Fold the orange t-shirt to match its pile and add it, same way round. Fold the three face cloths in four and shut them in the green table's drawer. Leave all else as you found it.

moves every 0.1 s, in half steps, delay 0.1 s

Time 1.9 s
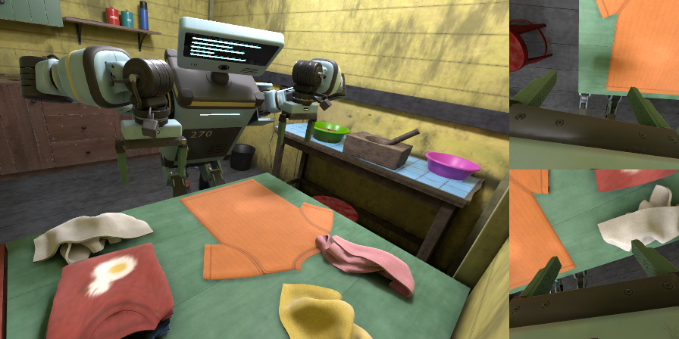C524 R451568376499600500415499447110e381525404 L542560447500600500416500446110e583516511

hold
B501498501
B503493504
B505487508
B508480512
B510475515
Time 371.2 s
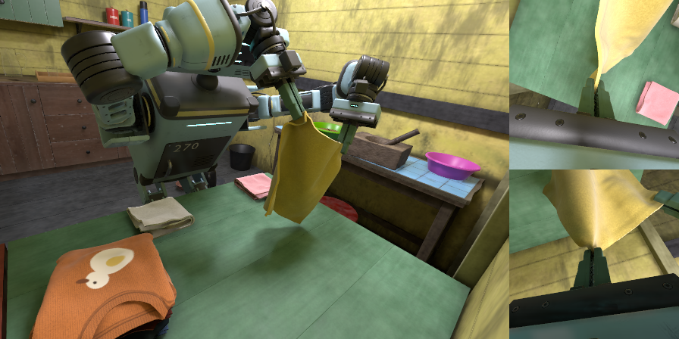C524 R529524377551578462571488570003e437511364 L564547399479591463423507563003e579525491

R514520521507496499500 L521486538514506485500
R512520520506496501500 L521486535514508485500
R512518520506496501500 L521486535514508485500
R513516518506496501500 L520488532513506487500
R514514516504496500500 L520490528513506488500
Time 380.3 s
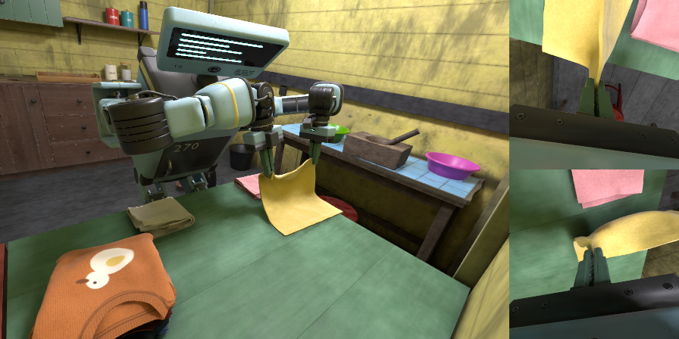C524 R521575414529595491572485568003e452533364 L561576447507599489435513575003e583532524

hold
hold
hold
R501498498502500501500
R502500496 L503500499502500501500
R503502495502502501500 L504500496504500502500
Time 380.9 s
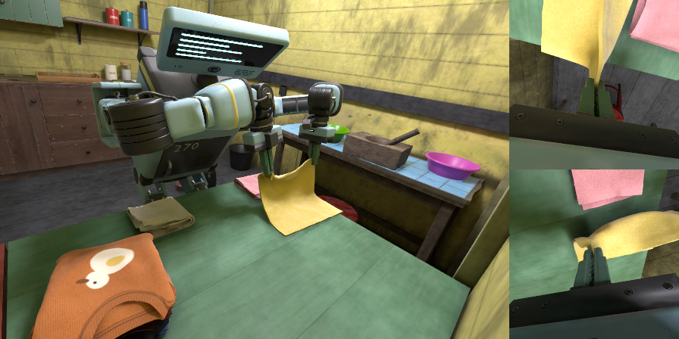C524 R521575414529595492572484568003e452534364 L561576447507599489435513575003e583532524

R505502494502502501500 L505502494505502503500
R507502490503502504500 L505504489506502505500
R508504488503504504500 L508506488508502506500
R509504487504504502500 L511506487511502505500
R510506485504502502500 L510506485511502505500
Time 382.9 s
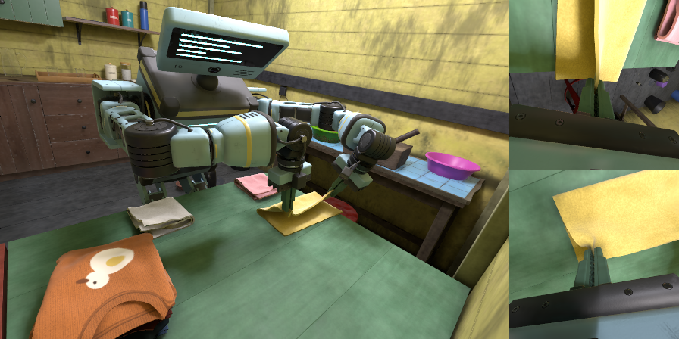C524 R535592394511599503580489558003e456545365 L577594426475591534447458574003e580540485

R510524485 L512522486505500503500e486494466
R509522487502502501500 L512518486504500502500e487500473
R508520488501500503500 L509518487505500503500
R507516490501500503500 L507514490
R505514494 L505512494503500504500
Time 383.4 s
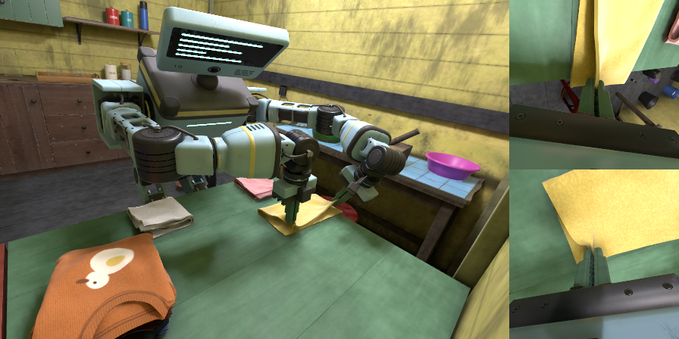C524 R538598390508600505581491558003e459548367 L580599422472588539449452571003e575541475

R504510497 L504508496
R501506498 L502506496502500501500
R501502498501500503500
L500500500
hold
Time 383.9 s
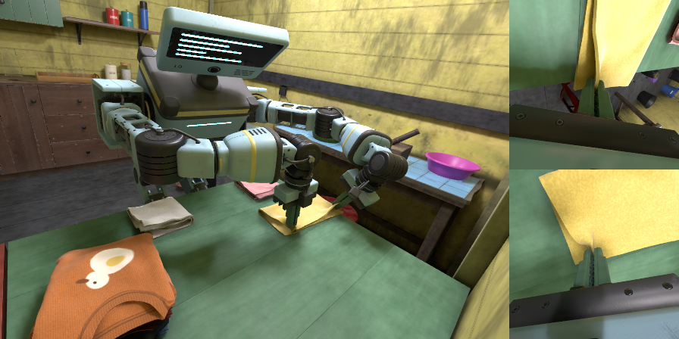C524 R539600389507600506581491558003e460550368 L580601421471587540449451571003e574543472

R500500500
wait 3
R500502500
R500506500
R501508498
R501510498
R501508498
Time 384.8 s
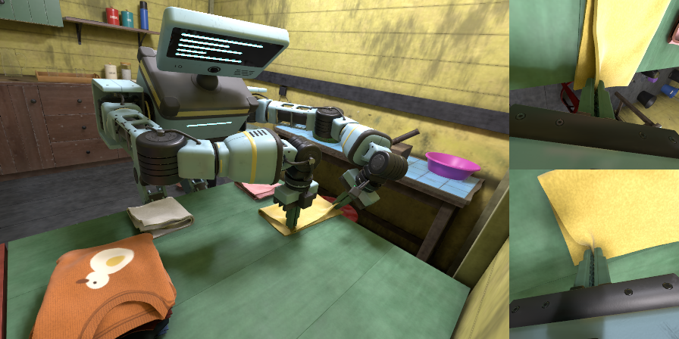C524 R539602389507600506581491558003e460550368 L580601421471587540449451571003e574543472

hold
R500502500
hold
R498502499500500500510
R495502497500500500509
R494502495500502500511
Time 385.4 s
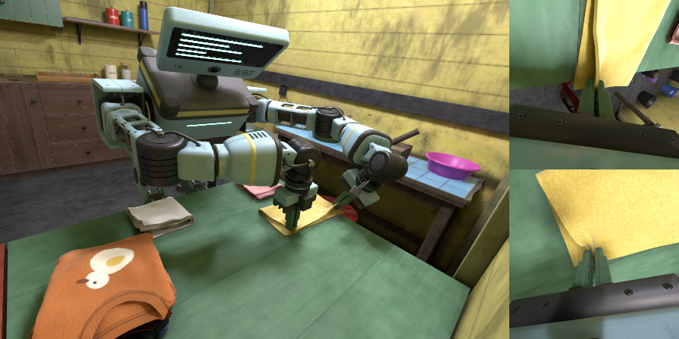C524 R538603389507600506581491558013e459551368 L581601421471587540449451571003e574543472

R496500496
R496500496500500500507
R495500497
R495500497500500500504
R495500497
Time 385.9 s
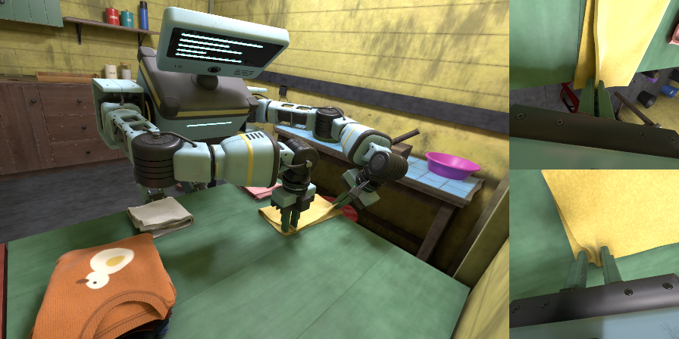C524 R537603388507600505581491558026e458551366 L580601421471587540449451571003e574543472

hold
hold
R500494500499500502500
R500488500496500504497
R500482500495500506500
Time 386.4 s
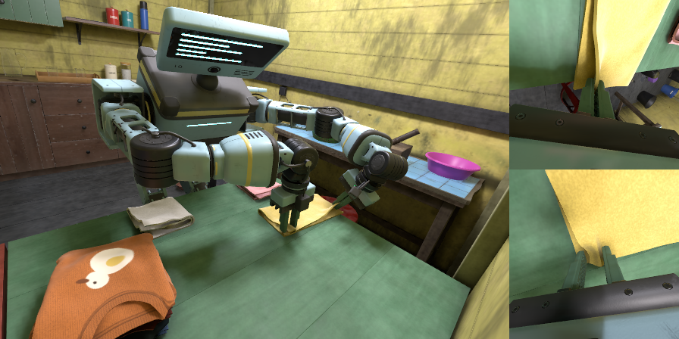C524 R536601387505600504581493558023e458550367 L580601421471587540449451571003e574543472

R500482500494500508490
R504484500494500508500
R507490504495500506497
R505500503
R500512500
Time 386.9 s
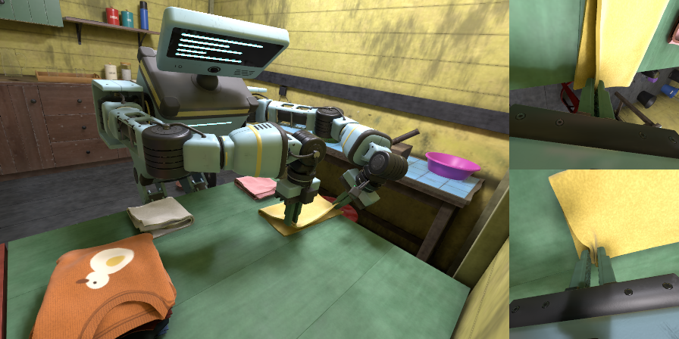C524 R537598388500600500582500558012e462547370 L581601421471587540449451571003e574543472

R501518498
R501516498
R500510500
hold
hold
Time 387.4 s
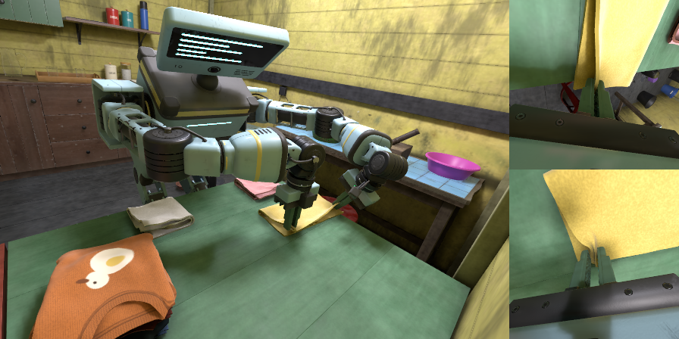C524 R537601387500600499582500558012e462549370 L580601421471587540449451571003e574543472

hold
R500502500
R500508500
R500512500
R500510500
R500508500
R500508500500500500503
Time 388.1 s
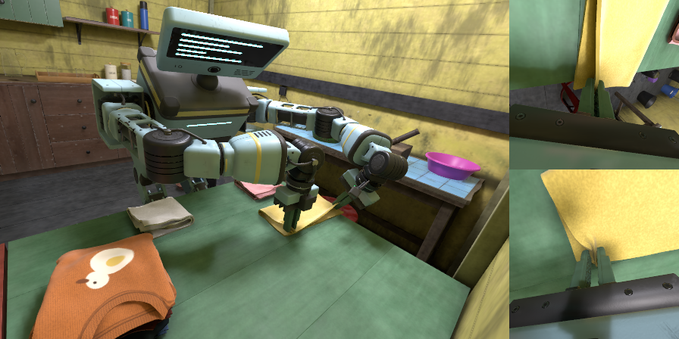C524 R537603388500600500582500558011e462550370 L580601421471587540449451571003e574543472

hold
hold
R500506500500498500497
R500508500
hold
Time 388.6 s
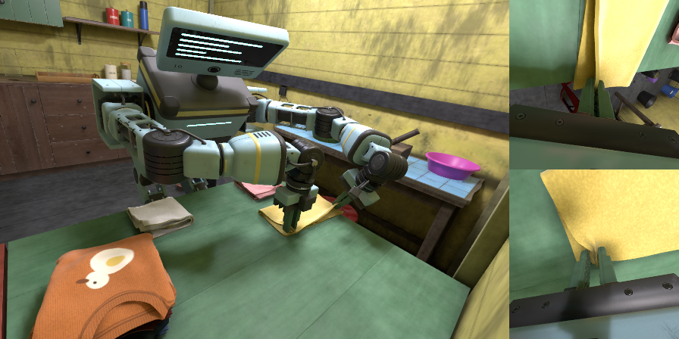C524 R537603388501600500581500558012e462550370 L580601421471587540449451571003e574543472

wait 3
R500504500 L501500498
R500500500 L501500498500500500510
R500494500 L501498498
R500488500 L502496501500500500509
R500484500 L504494500
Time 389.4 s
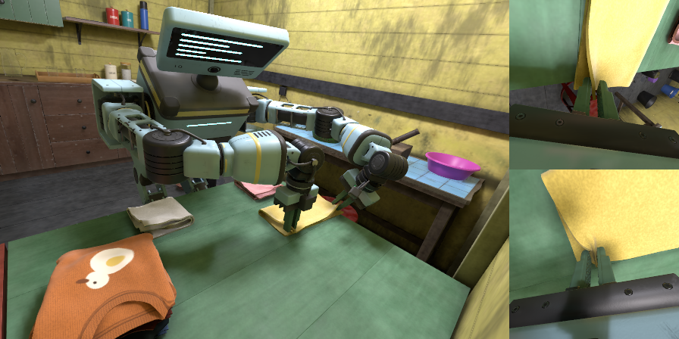C524 R537603388500600500581500559011e462550370 L581600421471587540449451571013e574543472

R499482502500500500503 L506494501
R500480500500502500500 L511494501
R498480499 L513494502
R498480499501502498500 L513494502
R498482499502504496504 L513496502
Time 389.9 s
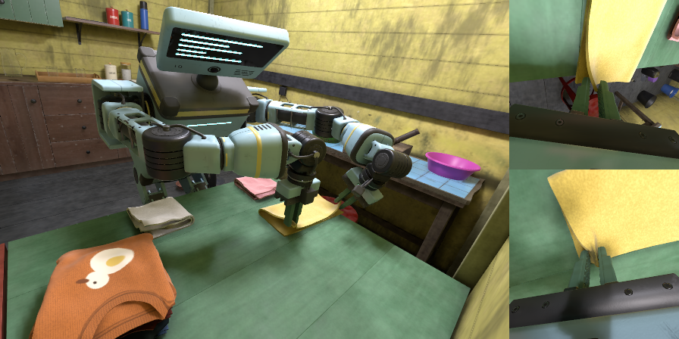C524 R537598388500600500582500558014e462548370 L583599421471587540449451571014e574543472

R497482496500506496500 L512496504
R495482493501506494503 L512496504
R492482494501504494500 L512496504
R492482494502504496500 L510498503
R494484495502506496500 L509498504
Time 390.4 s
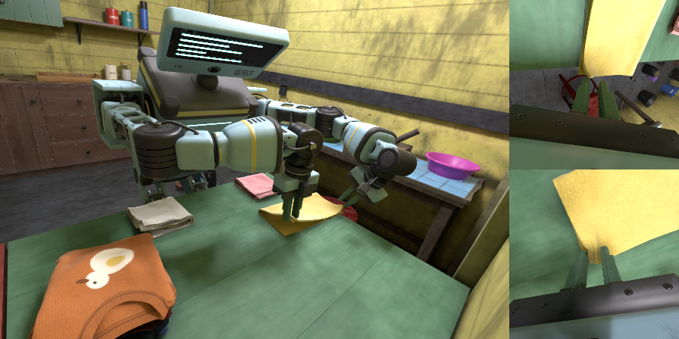C524 R536593387505600500584495554021e459546367 L586598422471587540449451571014e574542472

R494488495500504496503 L509498504
R494490495499504497500 L507498504
R496492496 L504498502
hold
L502500501
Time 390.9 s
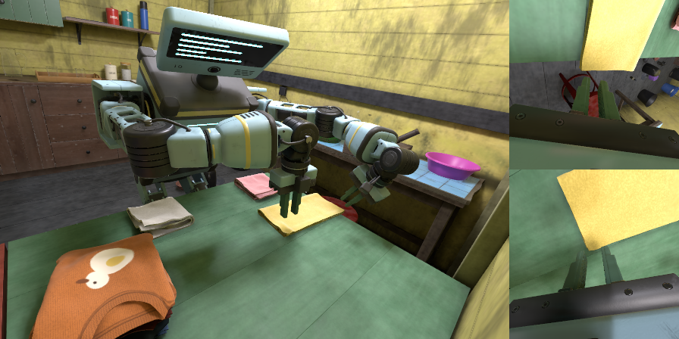C524 R534589385508600500586493551024e456545365 L588597423471587540449451571014e574542472

hold
hold
R495498497501504498500 L502500501502498501503
R489494495501508498503 L501500503501494503504
R483492489503514499500 L502498505501488503500
R476488486502518501500e479490485 L503498508501486503500
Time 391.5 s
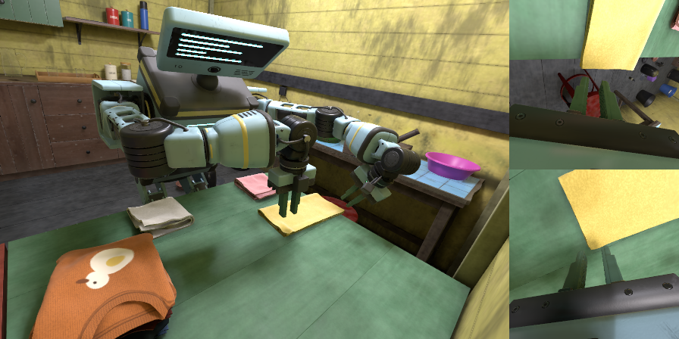C524 R533589385509600501587492548027e455545364 L588597424470587540448450569018e574543472

R471486483502520501500e473488482 L502498510501484503500
R469486482503524499504e463492479 L502498510500480504500
R466486483503524499500 L502496510500480504500
R466486483501524498500 L504500511500480504504
R467488481503524499500 L502502510500480504500
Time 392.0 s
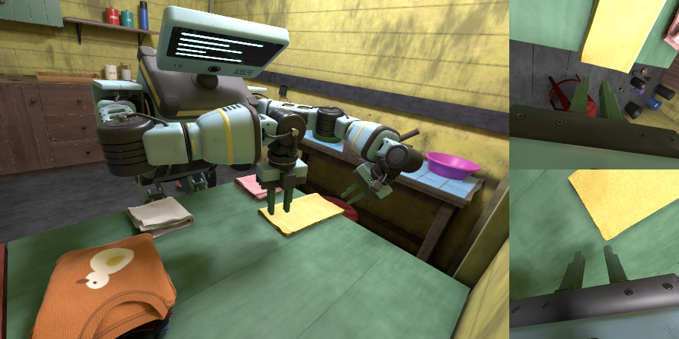C524 R524585380510600501596491527031e445542358 L589596426460585534438448559019e576544477

R469486482503524499505 L502498510501480503500
R467486481503526499500 L500496509501480503500
R466486483503524499500 L501498507500480504503
R466488483502524501500 L501500507502480505500
R467488481502524501504 L499500506502480505500
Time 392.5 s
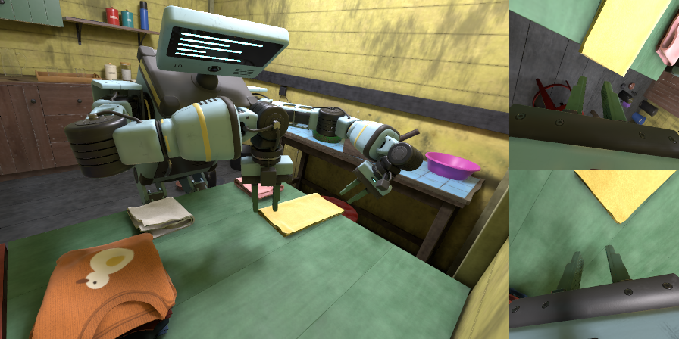C524 R515581375511599500599489504036e435542354 L589596429451583525430445546025e579545482

R467488481503524499500 L498500508500480504500
R467488481503524499500 L498500508501480503500e510496525
R467488481503524499500e462488490 L499500506501480503500
R469490482503524499505e464490491 L499498506500480504504
R469490482503524499500 L499498506500480504500
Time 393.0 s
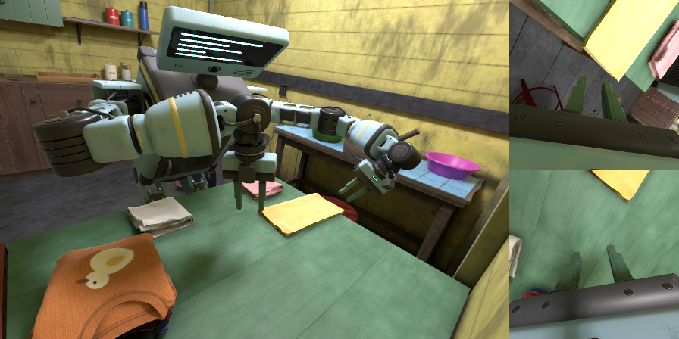C524 R507578370512599500598488483040e427541352 L589596430445582517425443532025e581544487

R468490484502524501500 L497500505500480504500
R467488481500524500500 L496498503500480504500
R467492481500524500504 L497500505502480505504
R467492481502524501500 L497500505501482503500
R466490483502526501500 L497502505501480503500
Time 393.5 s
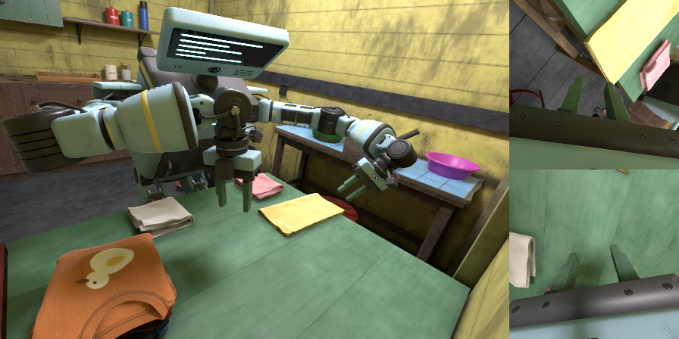C524 R497575365513599498590488458049e416540349 L588596432439579505422439516033e583546496

R468490484502524501500 L496500503500480504500
R469492482502524501503 L496502504500480504505
R467492481502524501500 L496502503500480504500e504496527
R466492483502524501500 L495502502502480505500
R467492481500524500500 L493502501501480503500
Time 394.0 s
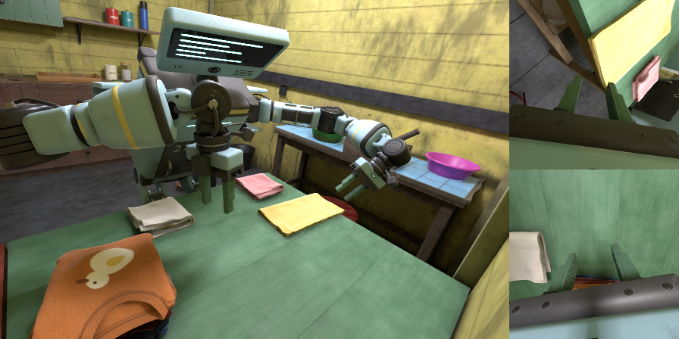C524 R489573360512599497579489440052e409539349 L587597433436577495423436502038e585546503

R467492481499524502504 L492504503500480504505
R466492483501524503500 L493504501500480504500
R466494483502526501500e470490503 L493506501500480504500
R469494482502524501500 L491504500500480504500
R469492482502524501504 L491504500501480503505
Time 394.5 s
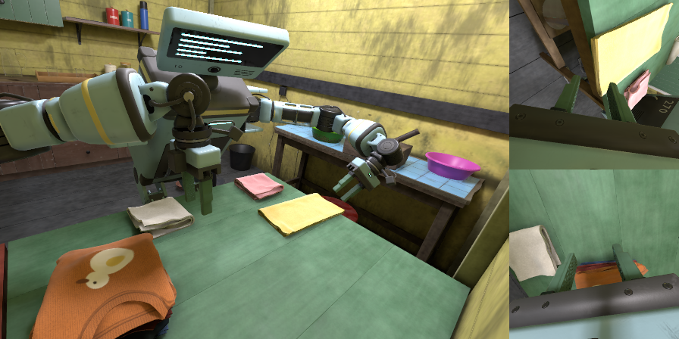C524 R480571355510599495563490423056e401538349 L585598433436575483426434487043e585547510

R467494481502524501500 L491506500503480504500
R467494481500524500500 L489506499502480505503
R466494483500526500500 L489506499500480504500
R466494483502524501504 L490506497500482504500
R466494483502524501500 L490508497500480504500
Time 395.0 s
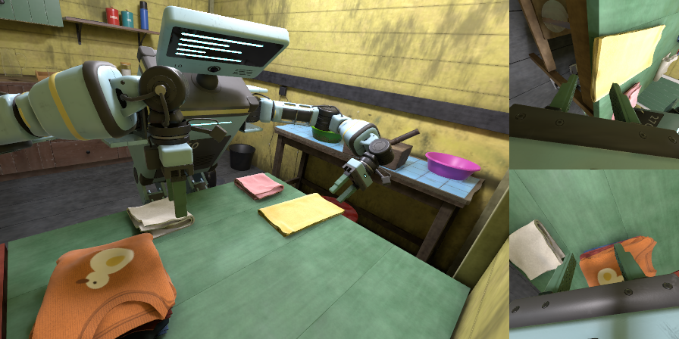C524 R471569351509599494543490410060e392538350 L582599433437573471433431473051e585548518

R469494482502524501500 L488508496501480503504
R471496483501522503500 L490506497501482503500
R474496485499520502500 L490506497500484504500
R480498490500516500500 L492504498501488503500
R487498494500510500503 L494502499500492500500
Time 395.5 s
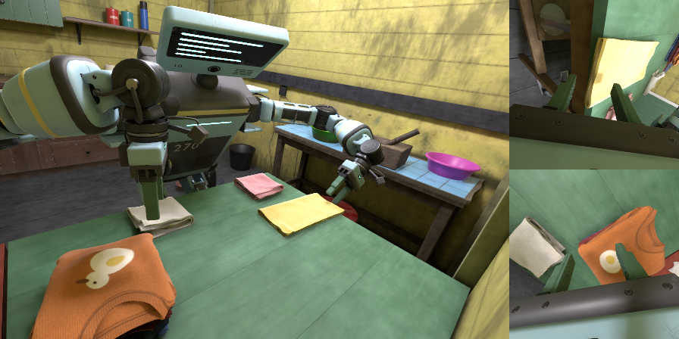C524 R462568346506600493523492403064e386538351 L579601432441571461441429462055e585549524

R493500496
R496500498500502500500
hold
hold
hold
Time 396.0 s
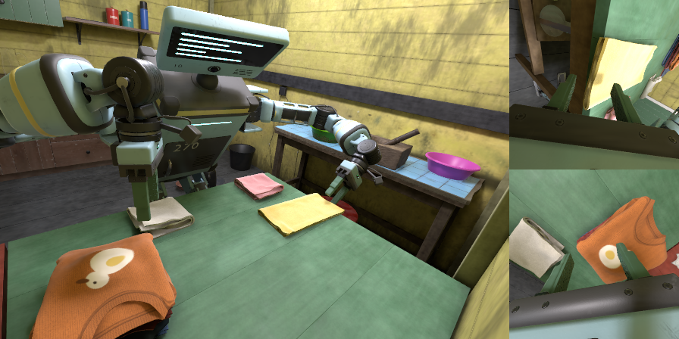C524 R460567345506600493518492402067e384538352 L579601432442571459442429459055e584549526

hold
L496506498498500504500
L494512495497498505497
L492514494496498507500
L490516493494498508500
L492516494495498506500
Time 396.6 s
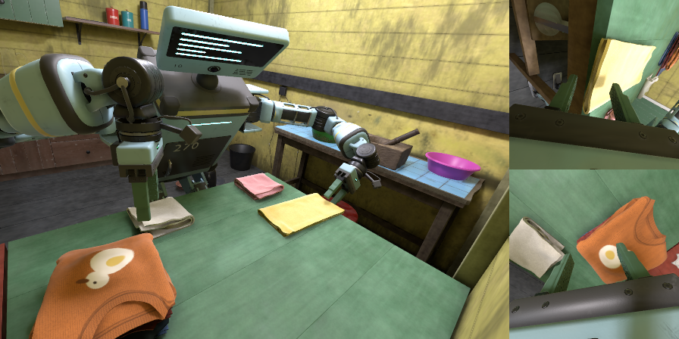C524 R460567345506600493518492402067e384538352 L577604431440567457446426461052e584551526

L493512496497498505500
L496506498
hold
L500500500500500500497
L500500500500500500497
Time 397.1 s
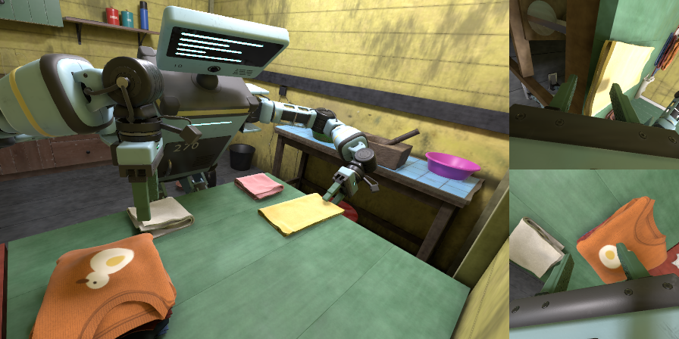C524 R460567345506600493518492402067e384538352 L576606430438564455449423462049e584553525

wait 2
L500502500e501496498
L500504500e501494498
L500502500
L500504500
L500504500
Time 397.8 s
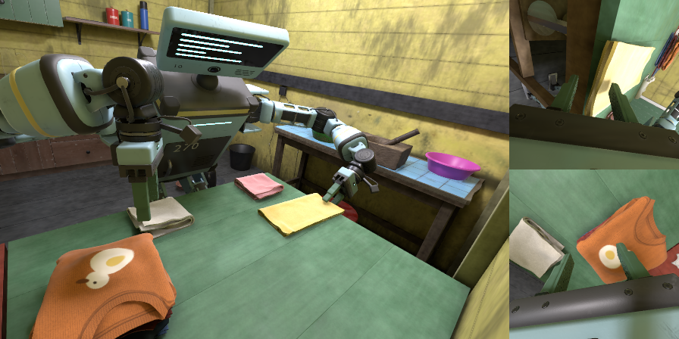C524 R460567345506600493518492402067e384539352 L576607430438564455449423462049e584552525

L500504500
L500504500
L500506500
L500506500
L500504500
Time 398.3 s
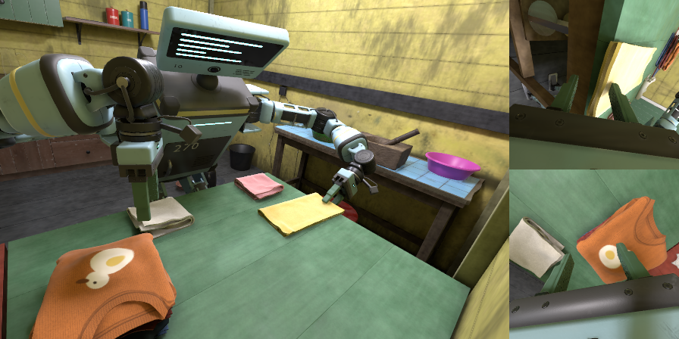C524 R460567345506600493518492402067e384539352 L576608430438564455449423462049e584553525

L500504500
L500504500
L500504500
hold
L500500500
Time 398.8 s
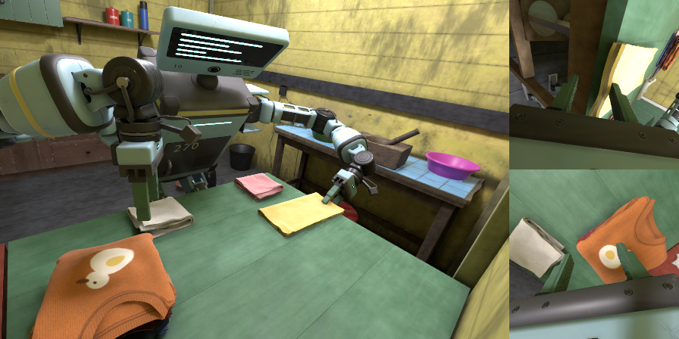C524 R460567345506600493518492402067e384539352 L576609430438564455449423462049e584553525

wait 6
L502500501497500501500
L502500501496500504495
L504500502494500508500
L504500502493500510494
L504500502492500512500
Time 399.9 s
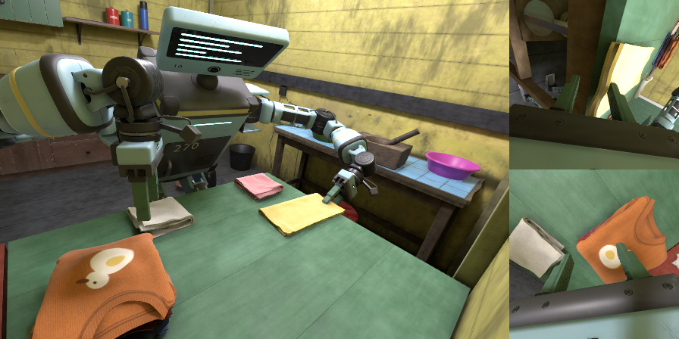C524 R460567345506600493518492402067e384539352 L576608430435559452452420465040e584555525

L502500501491500513496
L500498500489500513500
L500498500489500513495
L500496500489500513500
L500494500489500513497e497524501
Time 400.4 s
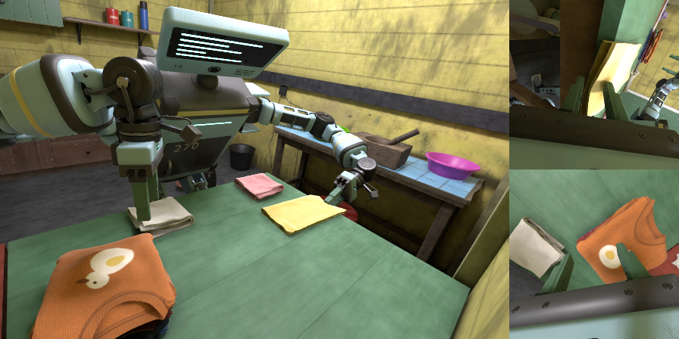C524 R460567345506600493518492402067e384539352 L577608431429547447462412473031e584559526

L498496499491500513500
L498496499492500512497
L499496497494500508500e496518500
L498498499496500507500
L498500499
